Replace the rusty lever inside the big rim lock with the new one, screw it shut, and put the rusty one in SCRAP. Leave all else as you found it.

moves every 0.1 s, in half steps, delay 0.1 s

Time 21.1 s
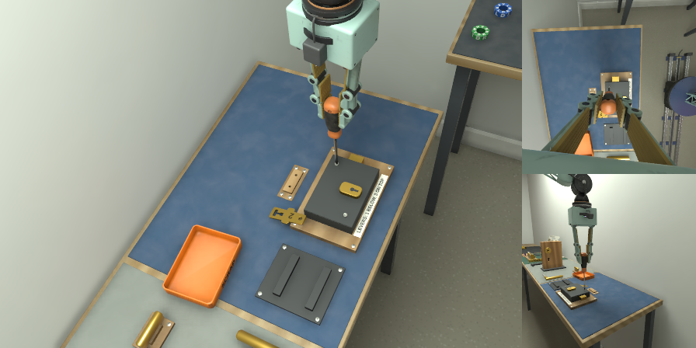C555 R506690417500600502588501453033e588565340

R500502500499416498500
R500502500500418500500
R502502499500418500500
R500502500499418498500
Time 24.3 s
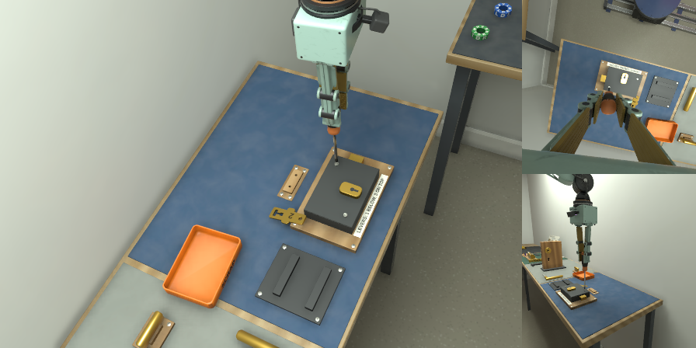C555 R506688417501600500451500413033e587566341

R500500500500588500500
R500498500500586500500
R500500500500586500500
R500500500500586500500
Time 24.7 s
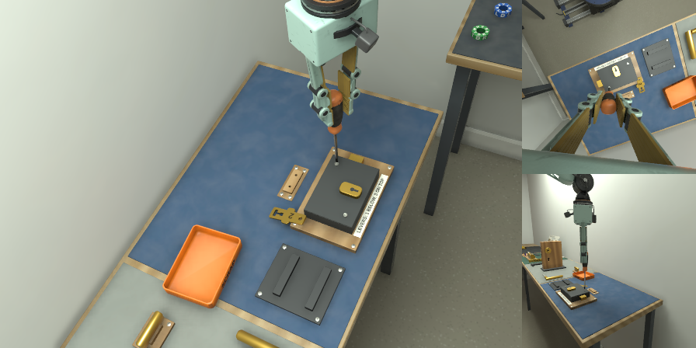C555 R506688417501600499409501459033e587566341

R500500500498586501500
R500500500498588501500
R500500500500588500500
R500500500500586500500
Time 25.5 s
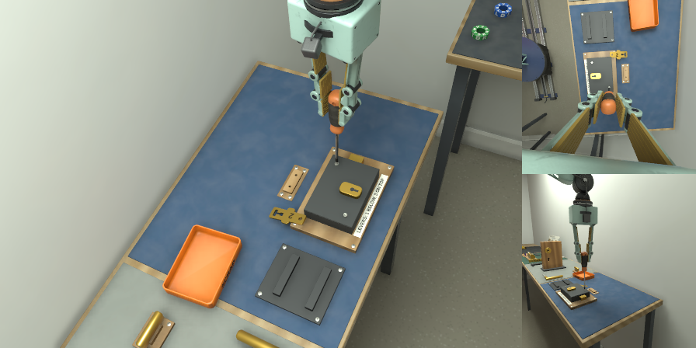C555 R506688417499600499433501574033e588566341

R500508500500540500500
R498512501500496500500
R500510500500454500500
R500502500500428500500
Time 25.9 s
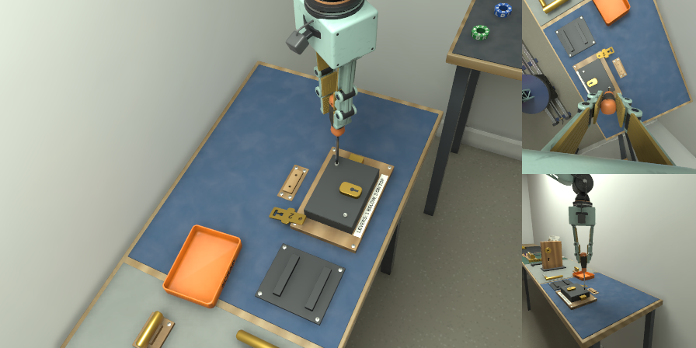C555 R506690417499600499447501585033e588566342

R500502500500416500500
R500502500500414500500
R500502500500414500500
R499502498500416500500
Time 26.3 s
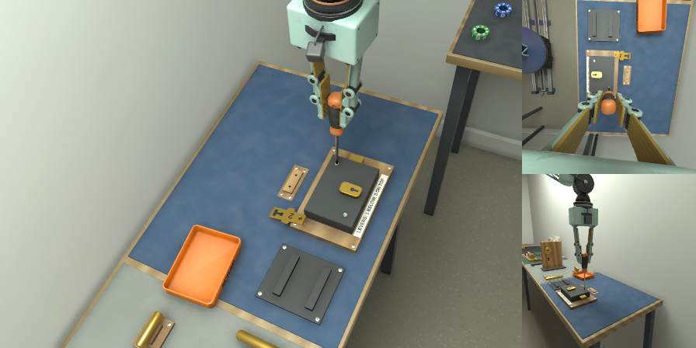C555 R506690417500600499409500541032e588566342

R499502498500416500500
R500502500500416500500
R502502499500414500500
R500502500500414500500
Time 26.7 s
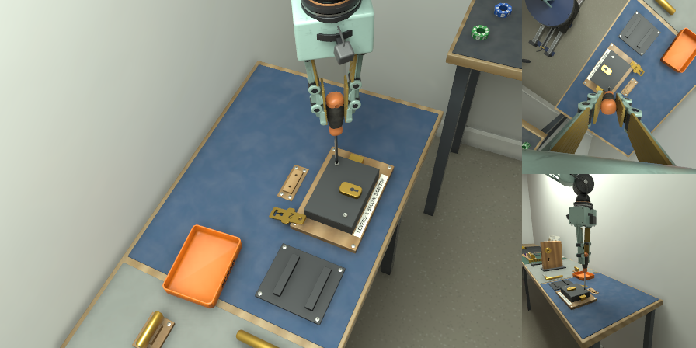C555 R506690417500600499402500481032e587566342

R500502500500414500500
R500502500500416500500
R500502500500416500500
R498502501499416498500
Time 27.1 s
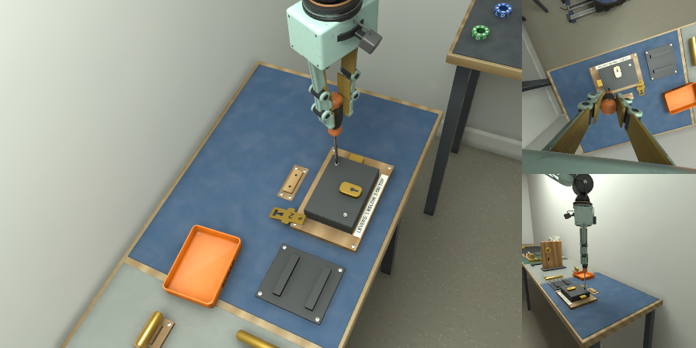C555 R506690417501600500431500428032e587566341

R500502500499416498500
R500502500500416500500
R502502499500414500500
R500502500500414500500
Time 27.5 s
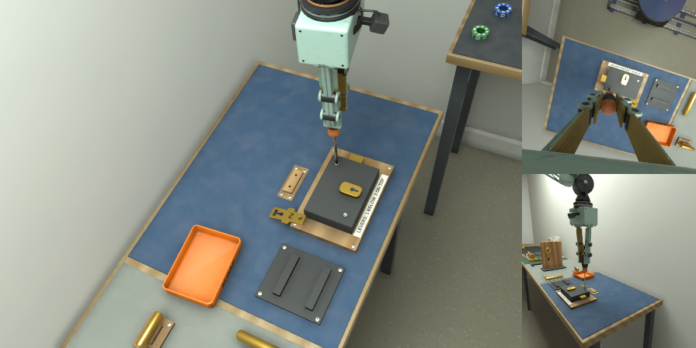C555 R506690417501600501485501401033e587566341

R498502501499416498500
R500502500500416500500
R500502500500416500500
R500502500500416500500
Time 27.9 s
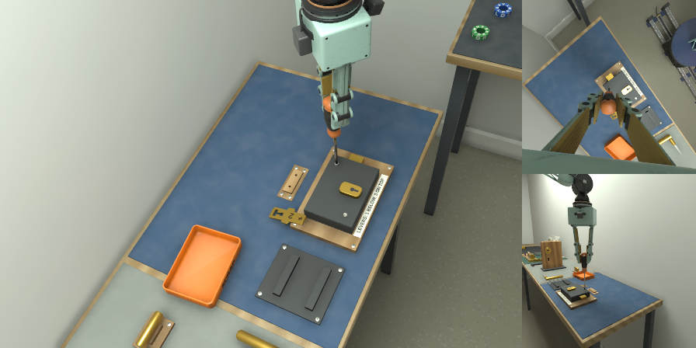C555 R506690417500600501545501410032e587566341

R500502500500414500500
R500502500500414500500
R500502500500414500500
R500502500500416500500
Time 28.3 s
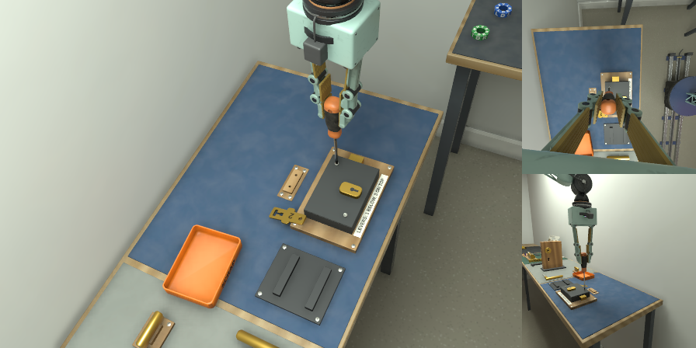C555 R506690417500600501588501453032e588565341

R500502500500416500500
R500502500500416500500
R500502500502416499500
R500502500502416499500
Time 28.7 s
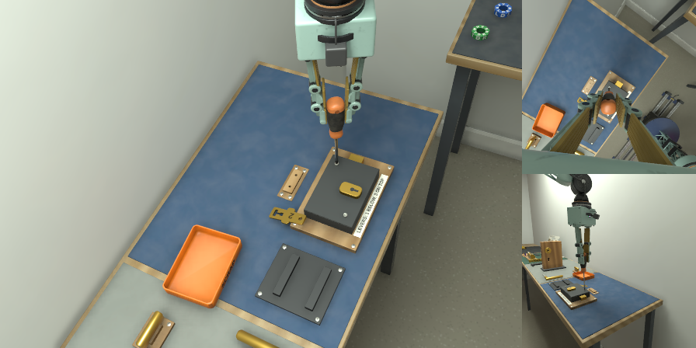C555 R506690417499600501599501512032e588565341

R500502500500418500500
R498502501499442498500
R500502500500474500500
hold
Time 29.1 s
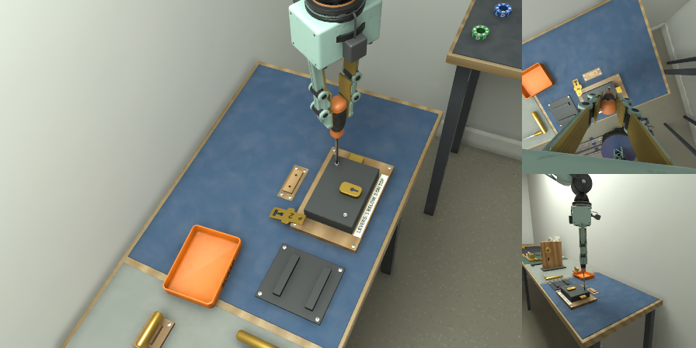C555 R506690417499600500582501557032e588565341

hold
R498494501499516498500
R498488501500536500500
R500486500500558500500
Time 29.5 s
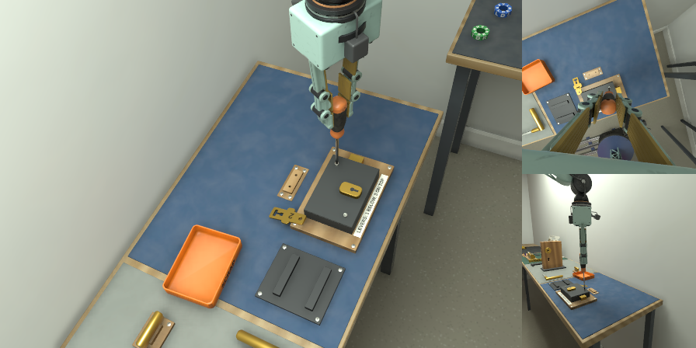C555 R506689417499600501586501551032e588565341

R502492499500572500500
R500500500500580500500
R500502500500582500500
R500500500500582500500
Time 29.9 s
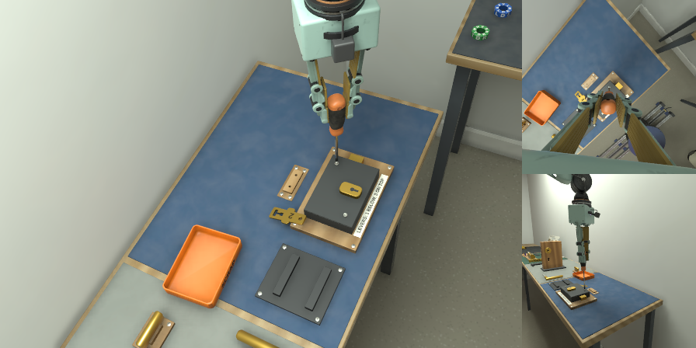C555 R506688417499600501600501502032e588564340

R500500500500582500500
R500500500499582498500
R500500500499584498500
R500500500500584500500
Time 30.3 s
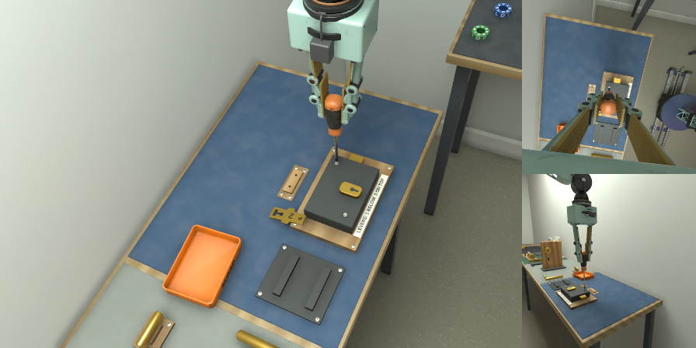C555 R506688417500600501584500445032e588565340

R500498500500582500500
R500498500500582500500
R500500500500584500500
R500500500500586500500
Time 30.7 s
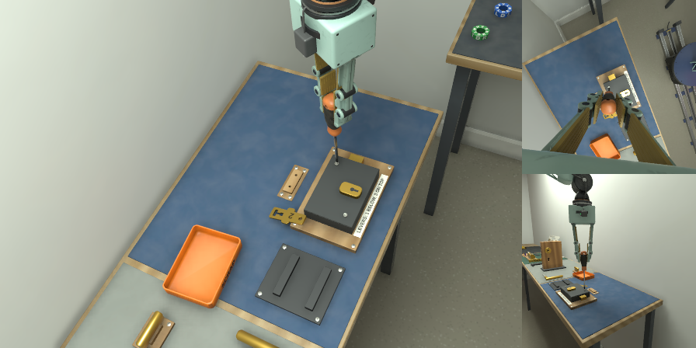C555 R506688417501600501538500408032e587565341

R500498500500588500500
R501498502500588500500
R500500500500586500500
R500500500500586500500
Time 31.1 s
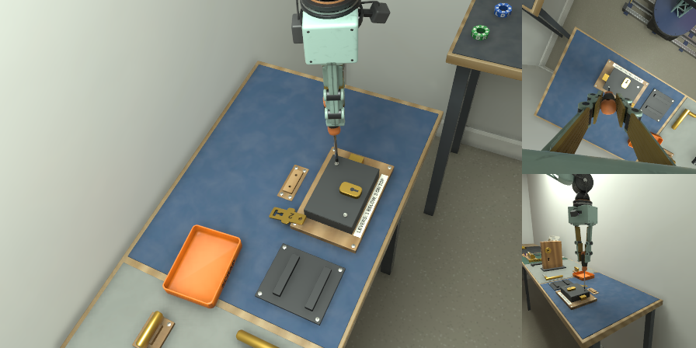C555 R506688417501600500476500403032e587566341

R500500500500588500500
R500500500500586500500
R500500500500586500500
R500500500500586500500
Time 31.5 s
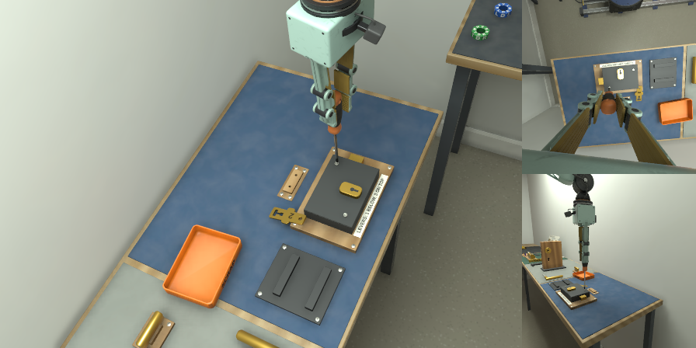C555 R506688417501600500424501435032e587566341

R500500500500588500500
R500498500500588500500
R500500500498586501500
R500500500498586501500
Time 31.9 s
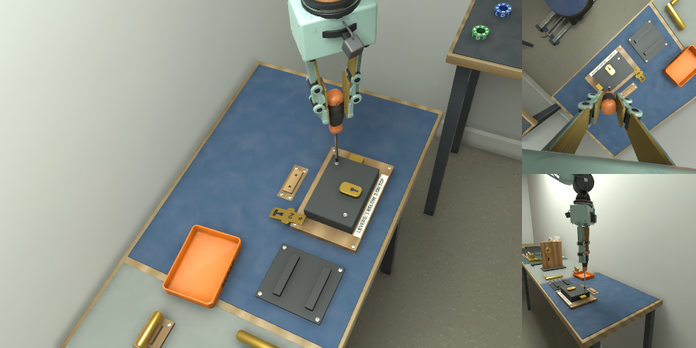C555 R506688417501600499400501493032e587566342

R500500500500586500500
R499500498500586500500
R499500498500586500500
R500498500500588500500
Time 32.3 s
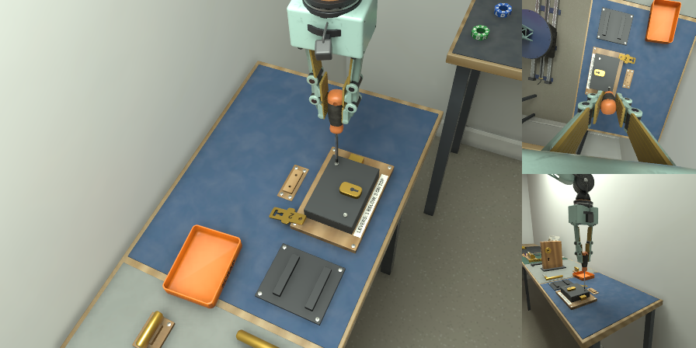C555 R506688417500600498415501552032e588566342

R500498500500588500500
R500502500500566500500
R500512500500532500500
R500514500500488500500
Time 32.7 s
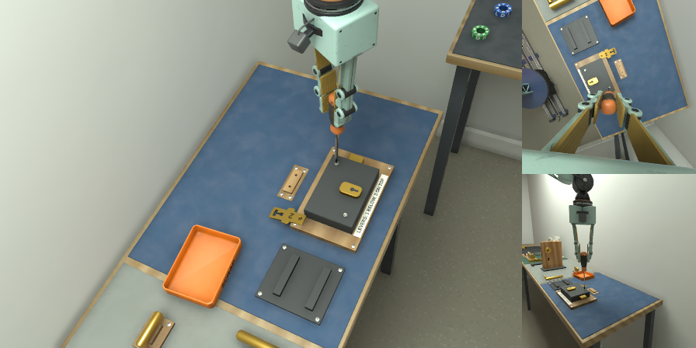C555 R506689417499600499453501588032e588566342

R500508500500448500500
R500502500500424500500
R500502500500414500500
R500502500500414500500
